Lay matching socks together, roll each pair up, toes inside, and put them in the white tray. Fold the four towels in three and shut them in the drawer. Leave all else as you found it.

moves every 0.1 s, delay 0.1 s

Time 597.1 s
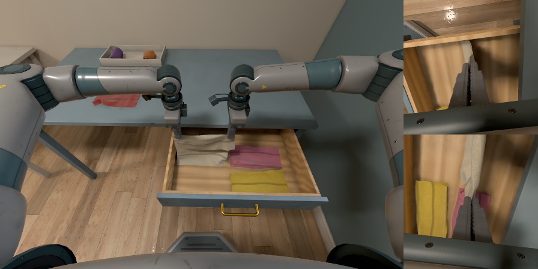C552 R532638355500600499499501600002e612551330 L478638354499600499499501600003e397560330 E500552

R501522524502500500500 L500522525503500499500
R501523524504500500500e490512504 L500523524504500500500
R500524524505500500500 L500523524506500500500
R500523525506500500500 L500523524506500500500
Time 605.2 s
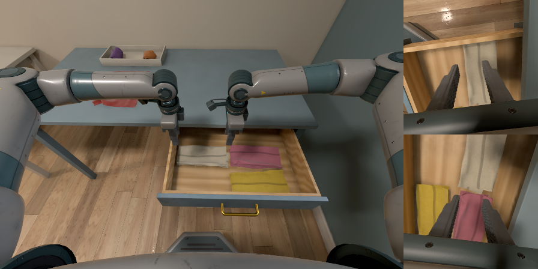C552 R530636352500600502500498600042e611552330 L475636352499600502500498600044e394561328 E500552

R499481549 L498481549e515488508
R498486550499499500500 L498486550e516489508
R498488552 L498489551501499500500
R497491552 L498491552
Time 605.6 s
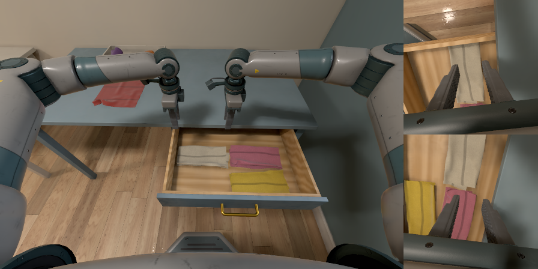C552 R530631369500600499500501600042e607549332 L475631369500600499500501600044e399557331 E500552

R497493551 L497493551
R497496544 L497495543
R498497534 L498498533
R499498520 L499499519
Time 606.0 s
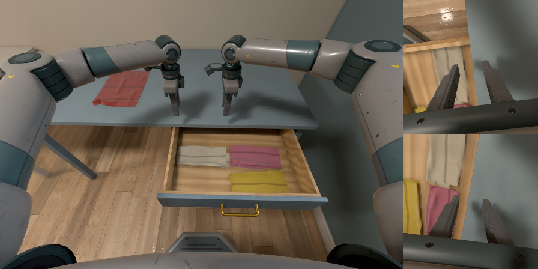C552 R529629385500600499499501600042e598549336 L474629385500600499499501600044e406555333 E500552

R500498509 L500499509
hold
hold
hold
